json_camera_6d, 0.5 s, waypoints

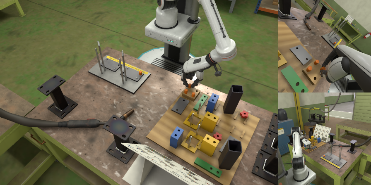R 286 -44 1238, 5 65 76, -95 -21 24, 0, tips 20 50 176, 23 81 177, 9 62 99, -14 57 89, -30 57 80. Base. Camera 981, -5 -65 -76
{"arm": {"position": [0.286, -0.044, 1.238], "rotation": [-0.312, 0.731, -0.607, -0.949, -0.206, 0.239], "gripper": 0.000, "thumb": [0.020, 0.050, 0.176], "index": [0.023, 0.081, 0.177], "middle": [0.009, 0.062, 0.099], "ring": [-0.014, 0.057, 0.089], "little": [-0.030, 0.057, 0.080]}, "base": [0.000, 0.000, 0.000]}

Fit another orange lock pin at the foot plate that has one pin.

{"arm": {"position": [0.284, -0.064, 1.216], "rotation": [-0.309, 0.736, -0.602, -0.949, -0.203, 0.240], "gripper": 0.000, "thumb": [0.026, 0.088, 0.159], "index": [0.030, 0.046, 0.160], "middle": [0.009, 0.062, 0.092], "ring": [-0.014, 0.058, 0.082], "little": [-0.030, 0.058, 0.074]}, "base": [0.000, 0.000, 0.000]}
